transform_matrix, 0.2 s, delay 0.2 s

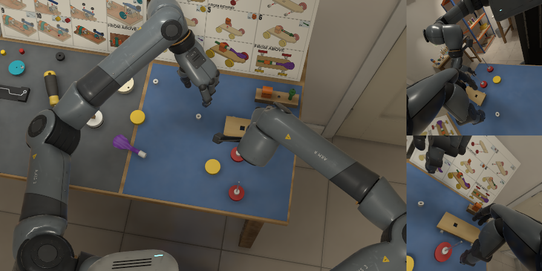R 540 -103 80, -1 0 -100, 100 -9 -1, 79, tips 17 -1 124, 28 94 125, 6 95 125, -13 40 67. L 578 59 159, -4 -4 -100, 47 88 -5, 32, tips 17 -13 123, 26 -79 125, 6 -44 74, -13 -40 66. Camera 51 -93 1289, 35 9 -93, 25 -97 0
right matrix: 0.088 0.996 -0.007 0.540 0.996 -0.088 -0.004 -0.103 -0.004 -0.006 -1.000 0.080; gripper: 0.079; thumb: 0.017 -0.001 0.124; index: 0.028 0.094 0.125; middle: 0.006 0.095 0.125; ring: -0.013 0.040 0.067
left matrix: -0.880 0.472 -0.044 0.578 0.474 0.880 -0.039 0.059 0.020 -0.055 -0.998 0.159; gripper: 0.032; thumb: 0.017 -0.013 0.123; index: 0.026 -0.079 0.125; middle: 0.006 -0.044 0.074; ring: -0.013 -0.040 0.066

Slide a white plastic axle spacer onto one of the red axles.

right matrix: -0.082 0.997 0.003 0.567 0.997 0.082 0.001 -0.090 0.001 0.003 -1.000 0.049; thumb: 0.017 -0.001 0.123; middle: 0.006 0.094 0.125
left matrix: -0.878 0.477 -0.036 0.580 0.478 0.878 -0.038 0.060 0.013 -0.051 -0.999 0.153; thumb: 0.016 -0.013 0.123; index: 0.027 -0.079 0.125; middle: 0.006 -0.044 0.075
